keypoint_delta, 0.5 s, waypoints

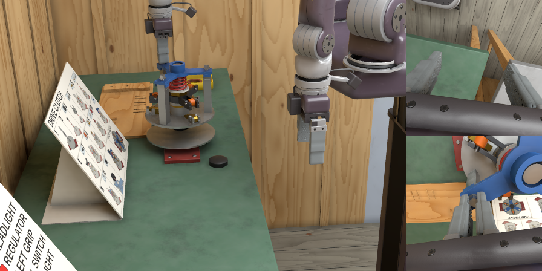R -135 613 1866, 0 100 0, 19 0 -98, 12. L 198 606 1239, 0 100 0, 9 0 -100, 94. Base. Camera 856, -1 42 91, 100 3 0

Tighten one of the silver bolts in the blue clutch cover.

R500501499525501480480501520 L500500500500500500500500500 B500500500
